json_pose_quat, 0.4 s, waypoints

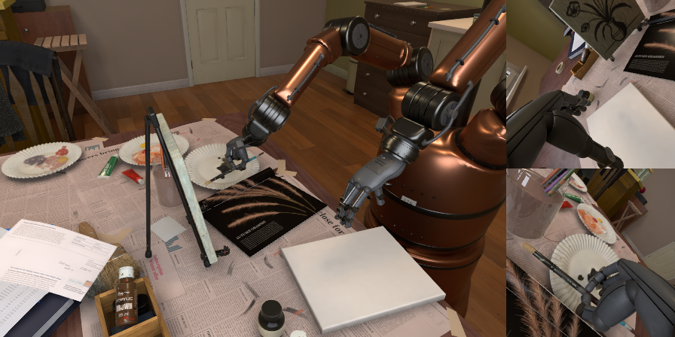R 642 -173 811, 11 3 -99, 21 -98 -1, 0, tips 15 29 90, 16 45 92, 6 37 54, -8 35 48. L 557 208 902, 0 0 -100, -100 0 0, 81, tips 13 10 103, 18 -89 104, 3 -89 105, -11 -90 102. Camera 977 580 1315, -39 -76 -52, -88 47 -1
{"right": {"position": [0.642, -0.173, 0.811], "rotation": [0.009, -0.993, -0.103, -0.055], "gripper": 0.000, "thumb": [0.015, 0.029, 0.090], "index": [0.016, 0.045, 0.092], "middle": [0.006, 0.037, 0.054], "ring": [-0.008, 0.035, 0.048]}, "left": {"position": [0.557, 0.208, 0.902], "rotation": [0.000, 0.707, -0.707, 0.000], "gripper": 0.081, "thumb": [0.013, 0.010, 0.103], "index": [0.018, -0.089, 0.104], "middle": [0.003, -0.089, 0.105], "ring": [-0.011, -0.090, 0.102]}}

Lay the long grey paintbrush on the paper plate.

{"right": {"position": [0.632, -0.286, 0.806], "rotation": [0.006, -0.994, -0.102, -0.039], "thumb": [0.015, 0.033, 0.088], "index": [0.017, 0.041, 0.090], "middle": [0.006, 0.038, 0.054]}}
